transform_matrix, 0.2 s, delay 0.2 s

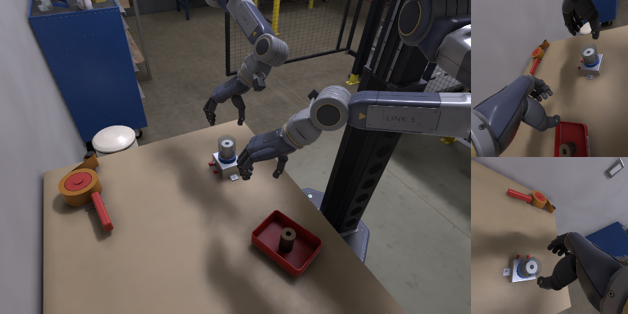R 438 -21 968, 0 -1 -100, 92 -38 0, 65, tips 15 7 124, 21 87 126, 4 87 125, -12 87 121, -28 90 109. L 420 209 974, 0 -1 -100, -83 56 -1, 47, tips 15 -16 124, 21 -78 125, 4 -78 125, -12 -79 122, -28 -81 109. Base. Camera 648 656 1471, -25 -70 -67, -94 33 1
right matrix: 0.381 0.924 -0.002 0.438 0.924 -0.381 -0.006 -0.021 -0.006 0.001 -1.000 0.968; gripper: 0.065; thumb: 0.015 0.007 0.124; index: 0.021 0.087 0.126; middle: 0.004 0.087 0.125; ring: -0.012 0.087 0.121; little: -0.028 0.090 0.109
left matrix: -0.563 -0.827 0.002 0.420 -0.827 0.563 -0.007 0.209 0.004 -0.006 -1.000 0.974; gripper: 0.047; thumb: 0.015 -0.016 0.124; index: 0.021 -0.078 0.125; middle: 0.004 -0.078 0.125; ring: -0.012 -0.079 0.122; little: -0.028 -0.081 0.109
base: 0.000 0.000 0.000

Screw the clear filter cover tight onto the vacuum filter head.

right matrix: 0.088 0.996 -0.004 0.432 0.996 -0.088 0.000 -0.071 -0.001 -0.004 -1.000 0.979; gripper: 0.071; thumb: 0.015 0.004 0.124; index: 0.021 0.090 0.126; middle: 0.004 0.090 0.125; ring: -0.012 0.090 0.121; little: -0.027 0.092 0.108
left matrix: -0.563 -0.827 0.002 0.420 -0.827 0.563 -0.006 0.208 0.004 -0.005 -1.000 0.974; thumb: 0.016 -0.016 0.124; ring: -0.012 -0.078 0.122; little: -0.027 -0.081 0.109
